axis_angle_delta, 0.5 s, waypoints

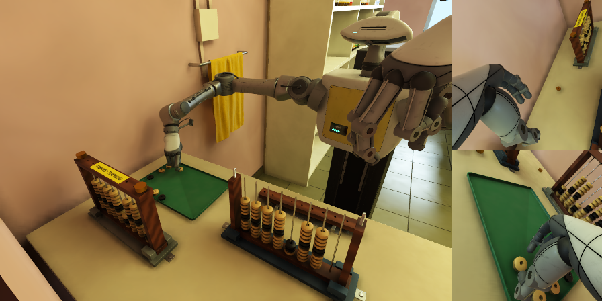R 586 -517 25, 0 0 -100, 65 76 0, 22, tips 15 24 122, 17 77 123, 7 47 80, -11 43 71. L 702 209 434, 0 0 -100, -87 50 0, 54, tips 13 -16 134, 26 -86 135, 6 -86 135, -11 -44 71. Base. Camera 1015 250 577, -59 -64 -49, -71 70 -6

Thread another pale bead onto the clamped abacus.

right position: 0.0 0.2 0.0; gripper: 2.2; thumb: 0.0 0.1 0.0; index: 0.0 0.0 0.0; middle: 0.0 0.0 0.0; ring: 0.0 0.0 0.0
left position: 0.0 0.0 0.0; thumb: 0.0 0.1 0.0; index: 0.0 0.0 0.0; middle: 0.0 0.0 0.0; ring: 0.0 0.0 0.0
base: 0.0 0.0 0.0
